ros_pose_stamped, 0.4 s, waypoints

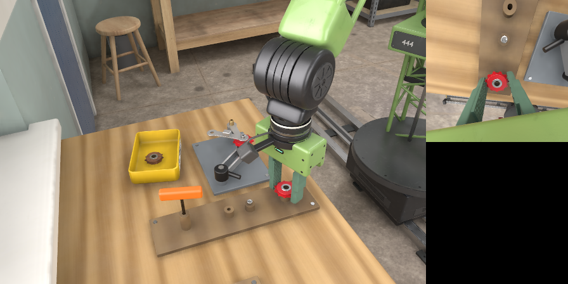R 967 117 24, 0 0 -100, 2 -100 0, 40. Camera 1354 425 517, -48 -64 -60, -77 64 -7
pose: {position: {x: 0.9669, y: 0.1169, z: 0.0243}, orientation: {x: -1.000, y: -0.009, z: 0.001, w: 0.000}}
gripper: {position: 0.0396}

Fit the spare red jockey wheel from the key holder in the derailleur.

pose: {position: {x: 0.9641, y: 0.1068, z: 0.0563}, orientation: {x: -1.000, y: -0.009, z: 0.001, w: 0.000}}
gripper: {position: 0.0302}
